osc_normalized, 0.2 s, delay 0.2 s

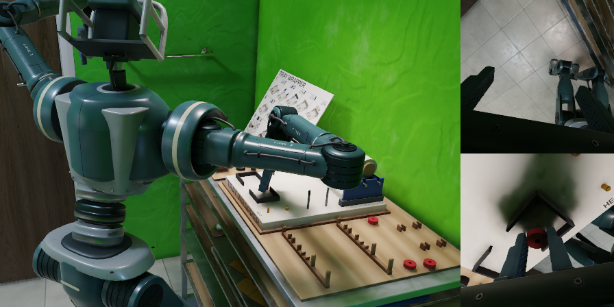R 302 -270 73, -5 20 -98, -98 -22 0, 26. L 357 412 328, 0 0 -100, 0 -100 0, 110. Base. Camera -768 -771 640, 80 46 -37, 51 -86 3

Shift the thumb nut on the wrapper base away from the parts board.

[0.001, -0.003, -0.029, 0.000, 0.000, 0.000, 0.72, 0.000, 0.000, 0.000, 0.000, 0.000, 0.000, -1.00, 0.000, 0.000, 0.000]
